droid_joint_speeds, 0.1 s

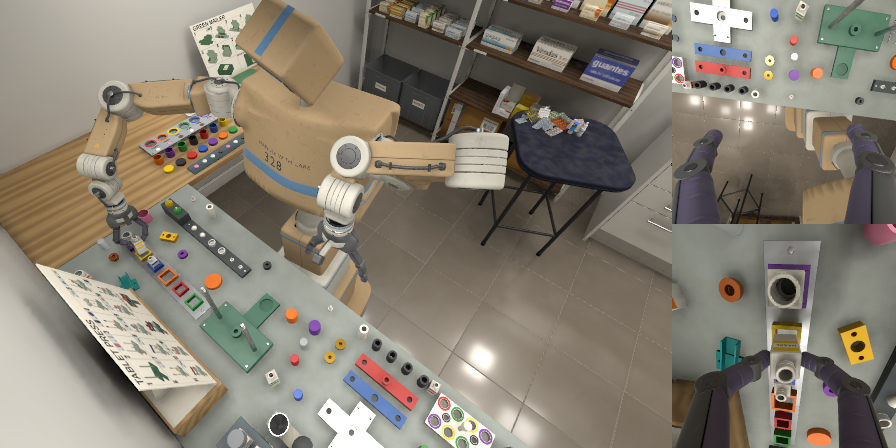R joints 91 63 -123 83 -47 6 -57, 395 -478 81, 15 11 -98, -97 19 -13, 25, tips 0 -20 146, 0 22 146. L joints 147 36 -114 127 -72 43 -92, 288 242 395, 0 0 -100, 0 -100 0, 126, tips 0 75 146, 0 -74 147. Torso joints 611. Base. Camera 653 414 1081, -54 -26 -80, -48 87 4

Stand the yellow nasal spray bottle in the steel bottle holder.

[0.00, 0.01, 0.01, 0.05, 0.00, -0.03, 0.02, 0.92, 0.000, 0.000, 0.000, 0.000, 0.000, 0.000, 0.00, 0.00, 0.00, 0.00, 0.00, 0.00, 0.00, 0.00, 0.000, 0.000, 0.000, 0.000, 0.000, 0.000, 0.000, 0.000, 0.000, 0.00]
